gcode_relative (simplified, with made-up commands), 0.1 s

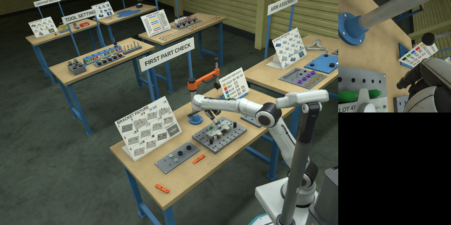R 641 206 148, -18 -47 -86, 93 -36 0, 91, tips 22 -9 177, 21 144 178, 9 62 106, -14 57 94, -31 56 84. Base. Camera -630 732 1211, 81 -13 -57, -25 -96 -14

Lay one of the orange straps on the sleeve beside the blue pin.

G91 G1 X0.0 Y0.0 Z0.0 A0.0 B0.0 C0.0 S98.1
